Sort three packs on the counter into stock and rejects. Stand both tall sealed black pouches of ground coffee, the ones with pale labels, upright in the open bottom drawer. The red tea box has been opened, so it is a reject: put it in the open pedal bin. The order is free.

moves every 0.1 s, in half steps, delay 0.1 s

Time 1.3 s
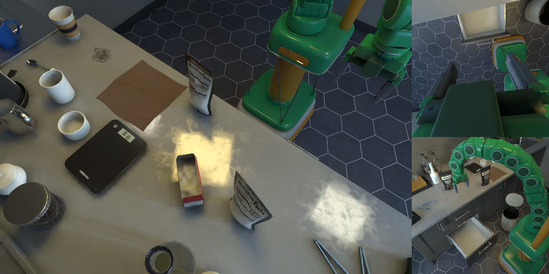C561 R590630357500600500422500563094e598550423

hold
R489500503500496500500
R471500509500488500500
R451500515500480500500
R435502521500472500500
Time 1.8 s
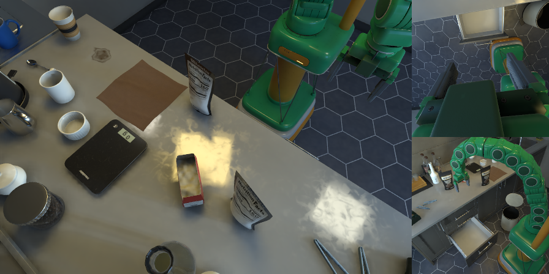C561 R585630359500600500418500558094e596549424

R422504524500468500500
R415504527500466500500
R415504529500464500500
R415504529502464500500
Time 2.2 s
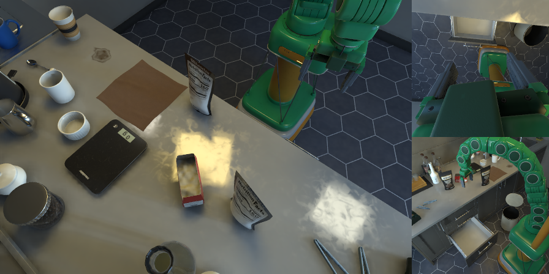C561 R568631364501600499407501536094e585549428

R412504530501464502500
R412504530500464502500
R415504529500464500500
R415504529502464500500
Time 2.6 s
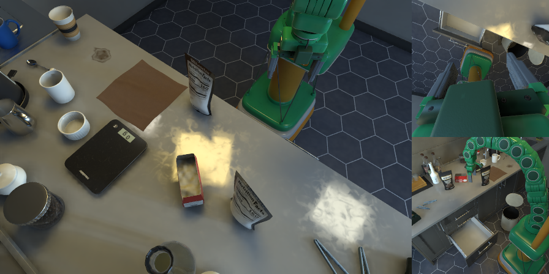C561 R549632371501600499400501508094e572549433

R413504528501466502500
R413502528500466502500
R413502528500464502500
R413504526500464502500
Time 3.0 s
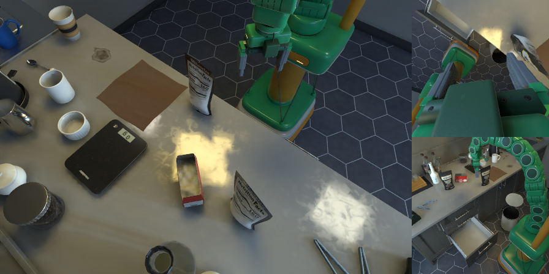C561 R530633377501600500402501481094e559552436

R413504526500464502500
R413502528500464502500
R413502526500464502500
R413502526500464502500
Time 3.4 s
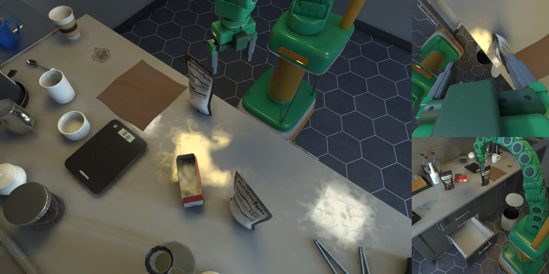C561 R510634383501600500411500455094e547555439

R419504528501466502500
R426504523502470500500
R440502517500476502500
R460500513500484502500
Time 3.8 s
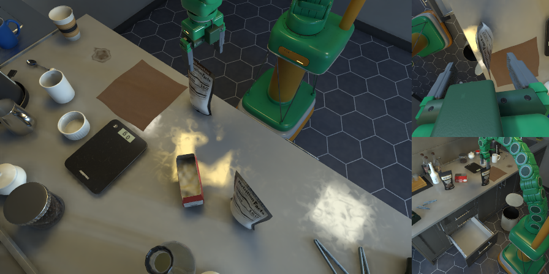C561 R493635389501600500425501434094e537560439

R478498507500492502500
R491500502500496502500
hold
hold
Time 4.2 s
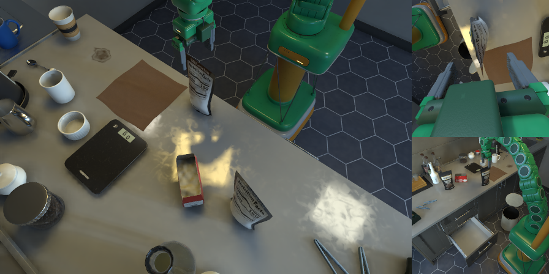C561 R489635390500600500429500430094e534561439

R500502498500500500488
R503518497
R507536496500500500472
R507550496
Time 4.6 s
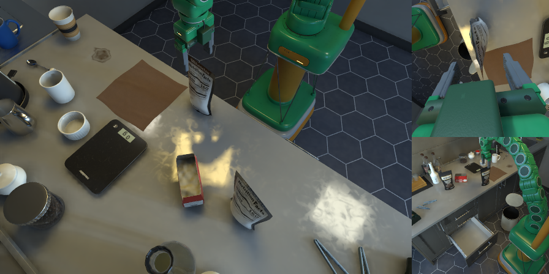C561 R489638390500600500429500430075e534562439

R509554496500498500488
R509546498
R505532497
R504516499
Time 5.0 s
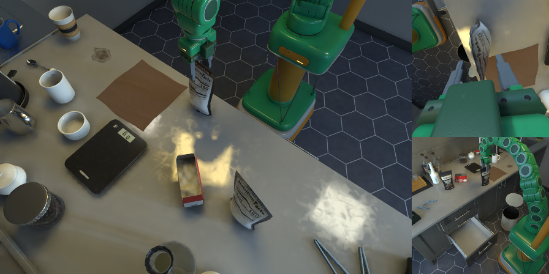C561 R491649389500600500430500429056e533565439

R502504500
hold
R500498500500500500460
R500498498500500500460
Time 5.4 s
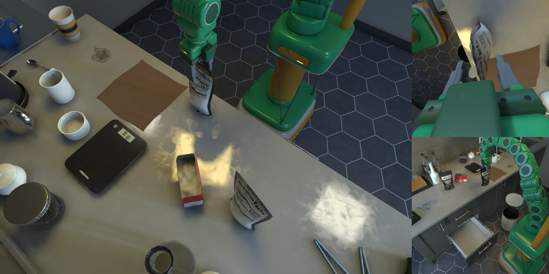C561 R491650389500600500430500429056e533566439

R500500498500500500460
R500500500500500500461
hold
hold
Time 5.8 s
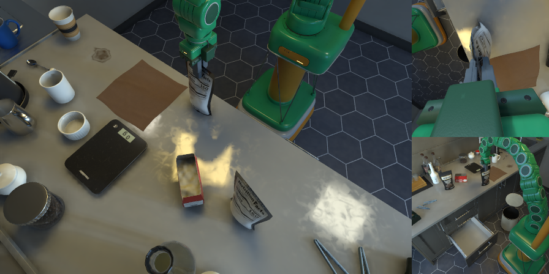C561 R491650389500600500430500429010e533566439

hold
hold
R500482500
R502464500
R502452500
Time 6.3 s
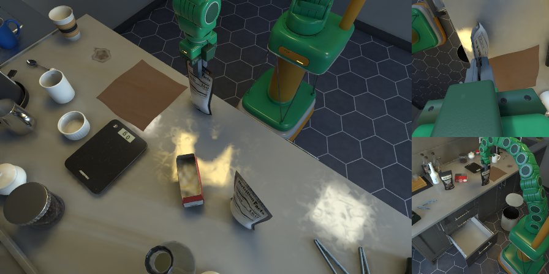C561 R491649389500600500430500429008e533565439

R500446500
R497454497
R500468500
R500484502
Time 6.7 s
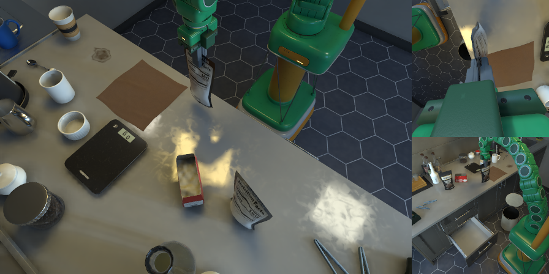C561 R491638389500600500430500429007e535562439

hold
hold
hold
R523498497500504500500
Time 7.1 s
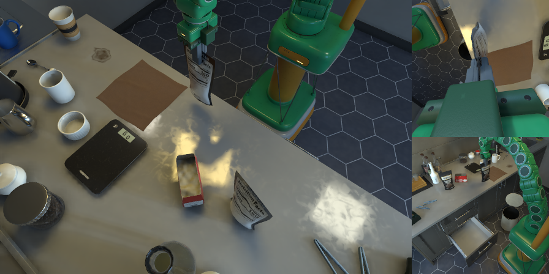C561 R491636389500600500430500429007e536561439

R549498493500508500500
R573496489500512500500
R592494487500516498500
R604498486500518498500
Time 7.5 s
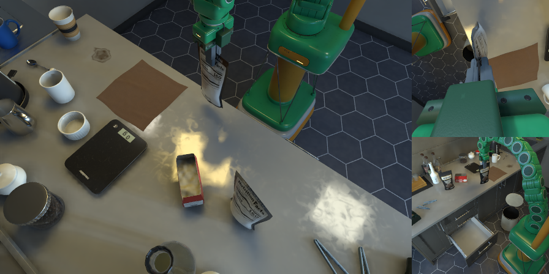C561 R503636387499600500425499434007e541558441

R607494483500520500500e555478509
R610494485500520498500
R611496484500520498500
R611498484500520498500
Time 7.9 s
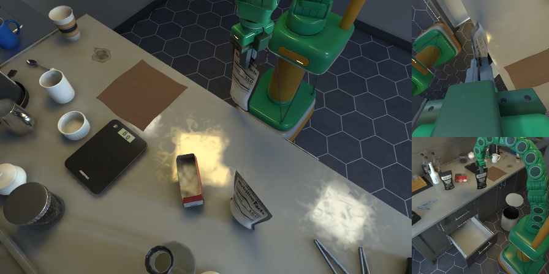C561 R527636384499600500416499446007e553552443

R609494483500520498500
R611496484500520498500
R613500484500518498500
R609504485500520498500
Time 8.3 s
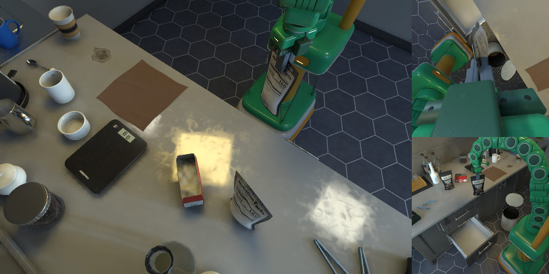C561 R551637380500600500408500460007e568548442

R607512485500522500500
R600534485500524500500
R589556489500526498500
R566576491500526498500
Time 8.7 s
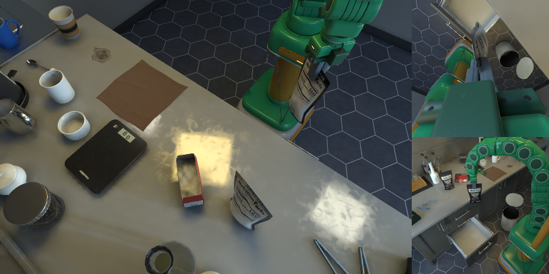C561 R574643377499600499403499476007e584548439

R545592494500524498500
R525600498502522499500
R510606500502522499500
R502608500502520500500
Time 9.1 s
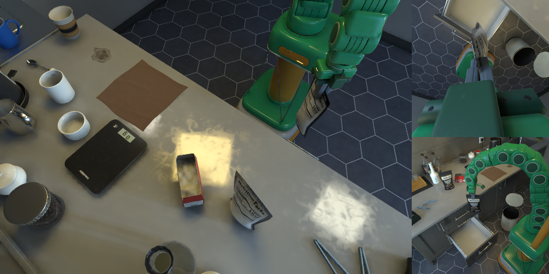C561 R582664376500600499400500494007e591556431

R500608498502520500500
R501608502502520499500
R502606500500520498500
R500606498500520500500
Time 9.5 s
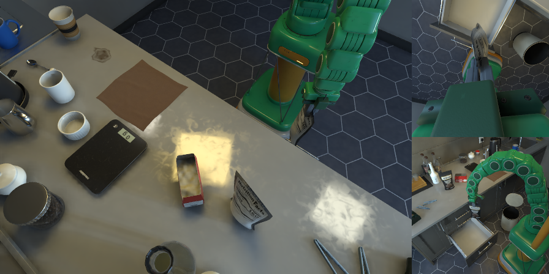C561 R582689376500600499400500510007e591569421

R500608502502520500500
R501606502502520499500
R500608500502518499500
R500608500502518500500
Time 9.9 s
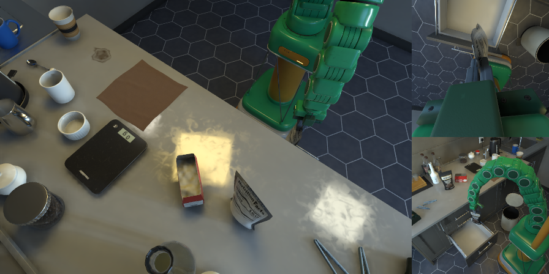C561 R582713376500600500403500525007e590585409

R500606500500520500500
R502606500500520500500
R500608500500520500500
R500610500500520500500
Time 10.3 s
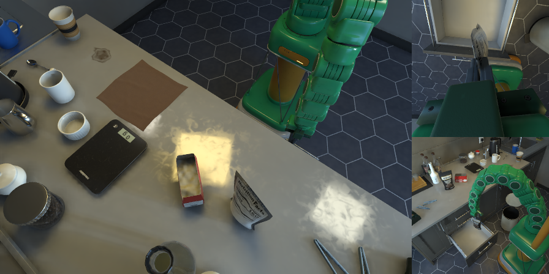C561 R582737376500600500408500539007e589604398

R501606502502518499500
R502608500502518499500
R500608500500520500500
R500608500500518500500
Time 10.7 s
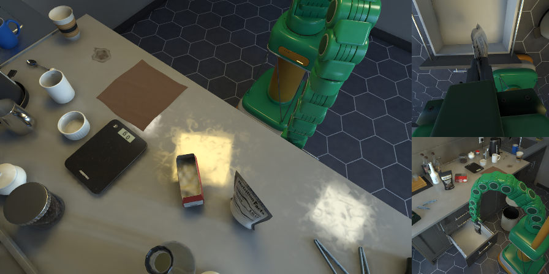C561 R582762376500600500415500552007e586625389

R500608500500516500500
R502606500500512500500
R501608502500508500500
R500608498500506500500
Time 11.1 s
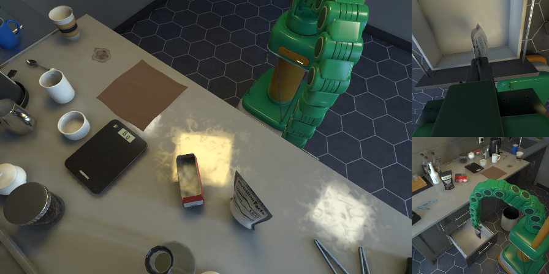C561 R582786376500600500421500561007e585649382

R500606498
R501600504
R500590502
R500574500
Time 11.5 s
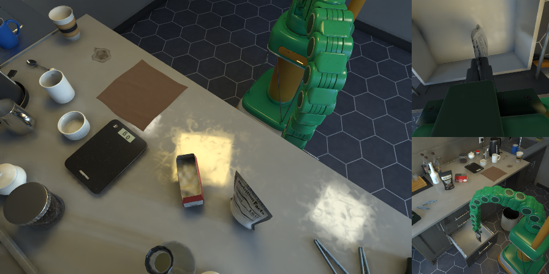C561 R582809376500600500422499563007e584672379

R498556500
R500544500
R501534496
R500520498
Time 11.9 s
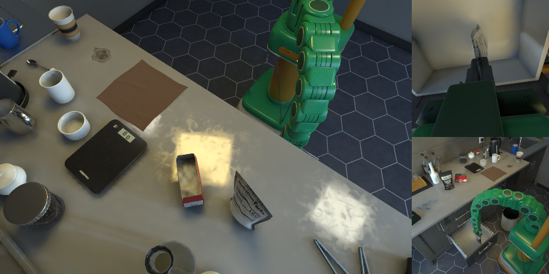C561 R582821376500600500422500563007e583686380

hold
R501500502
hold
hold
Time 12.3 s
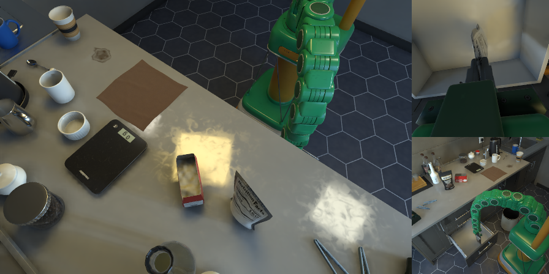C561 R582823376500600500422500563007e582688379

hold
R500504500
R500508500
R500510500
R500508500
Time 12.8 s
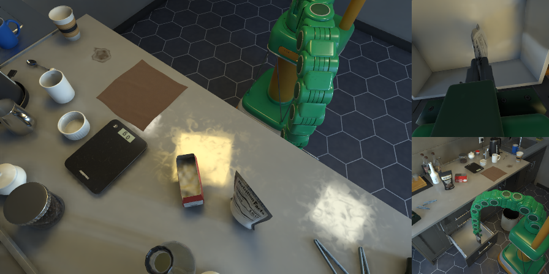C561 R582825376500600500422500563007e582690379

R500508500
R500508500
R500508498
R499508498
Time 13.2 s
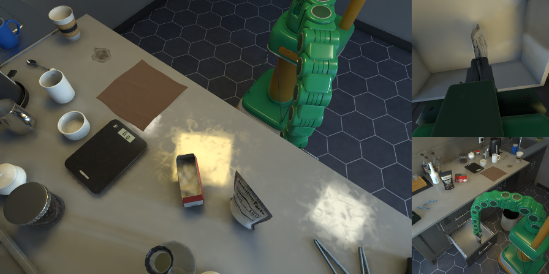C561 R582827376500600500422500563007e582692379

R498508500
R500508500
R502498499
hold
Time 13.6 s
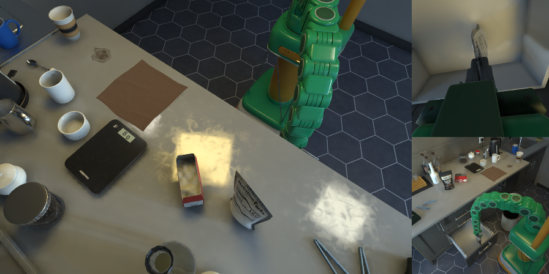C561 R582828376499600500422499563007e582694379

hold
hold
hold
R500498500
R500500500500500500540
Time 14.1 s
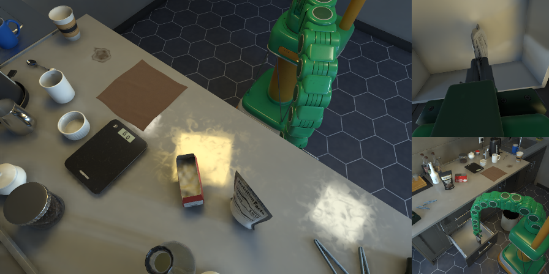C561 R582828376500600500422500563007e582694379

hold
hold
hold
hold
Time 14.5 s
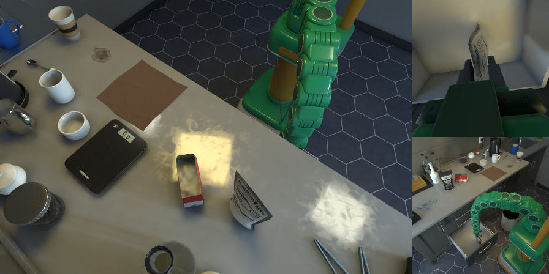C561 R582828376500600500422500563037e582694379

hold
hold
hold
R500476500
R500452500
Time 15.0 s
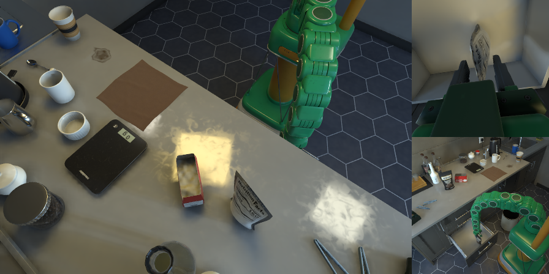C561 R582828376500600500422500563047e582694379

R498434500
R499424504500500498503
R502408500500498500500
R500400500500494502503
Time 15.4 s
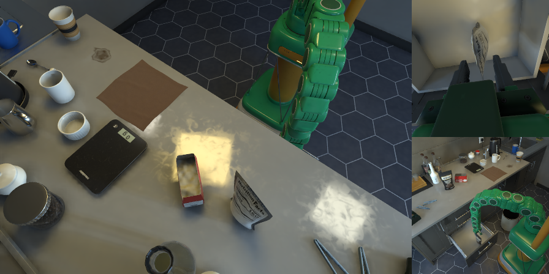C561 R582814376500600499422501563049e582680379

R498394500499490504500
R499392498499488506503
R498392500499486506500
R498394500499486506504
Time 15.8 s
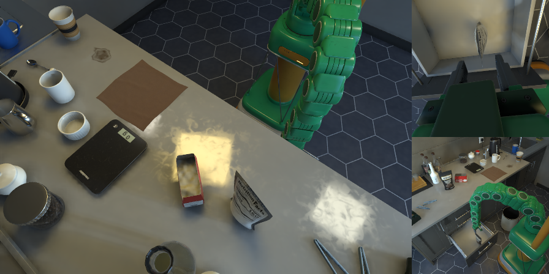C561 R582791376497600497418500557055e585657381

R498394500499486506500
R497394497499486506503
R499394498497486503500e525400533
R498392500497486503503e524398539
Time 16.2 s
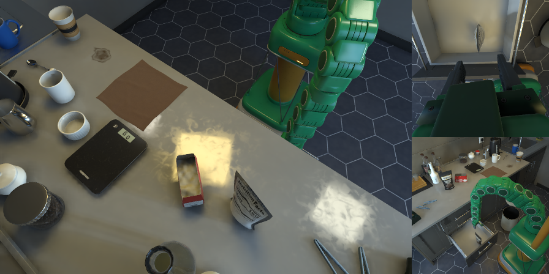C561 R581768375493600494412497548062e590634387

R500380502497484505500e526390547
R500386500497484505503
R499392498497484505500
R499394498497486505504
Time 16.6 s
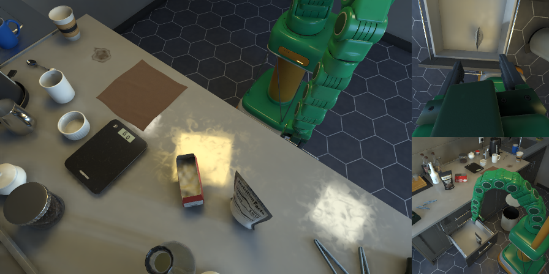C561 R581744375491599489408496539068e594612397

R499392498497486505500
R500392502497486503503
R500394500497486503500
R499394498497486503503
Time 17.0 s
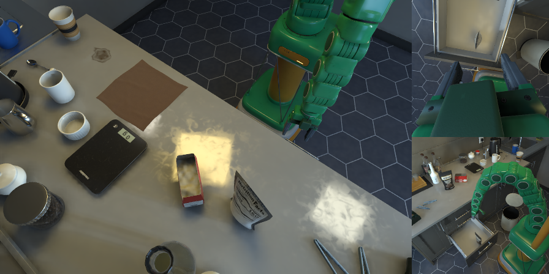C561 R581720375489598484404494529075e597591409

R498394500497486503500
R499392498495484505503
R498394500495486503500
R498392500495486503503
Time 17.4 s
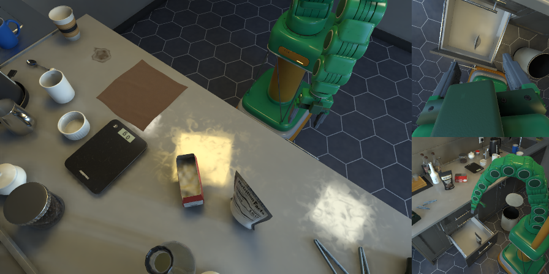C561 R581696374488597478402492518081e599574423

R495392495495484503500
R492392490495484503503
R486394482493484502500
R481398477493484504503
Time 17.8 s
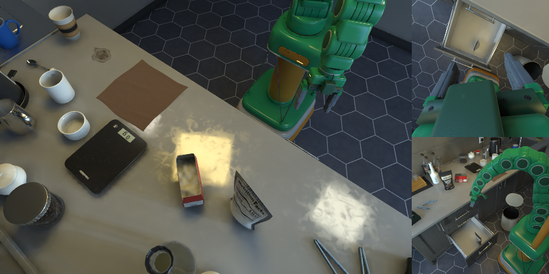C561 R580672373489596472401491507087e598560438

R473400469493482504500
R464406461491480502500
R454414450491480502500
R448426442491482502504
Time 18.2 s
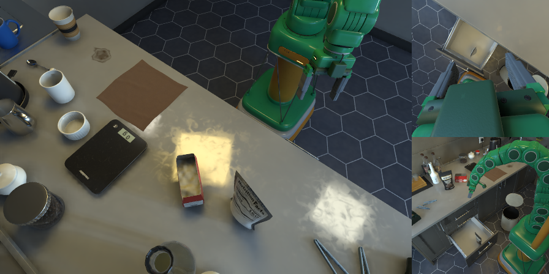C561 R574650366491593465401489494090e590551446

R442436433489482502500
R437448429489482502500
R432462424489482502500
R428472421489482502500
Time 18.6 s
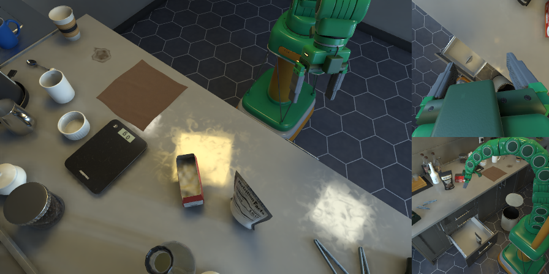C561 R562635353496591459403487481094e576550442

R427482421489484502500
R427494419491486502500
R426498423492488500500
R427502421492488500500
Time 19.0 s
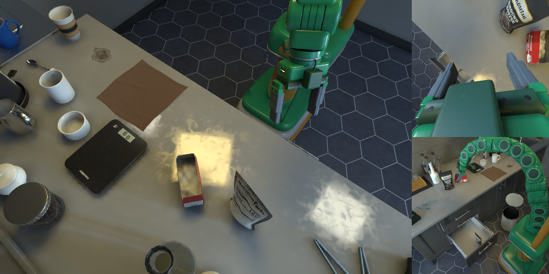C561 R546631336502589454406486469094e563557431

R435500429491488502500
R443502439491492502500
R449504447494494501500
R453500448493492502500e478542447
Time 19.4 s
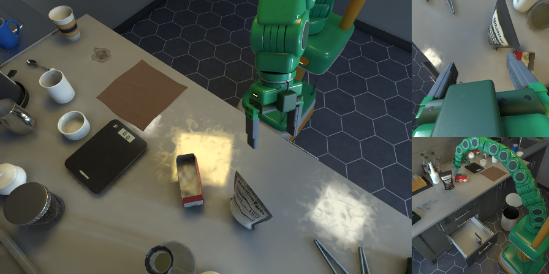C561 R532630320507586450409486462094e555569416

R454504450494492501500e471540450
R454502452494494501500e464544452
R463502458494494501500e467544459
R471504468496496499500e471542466
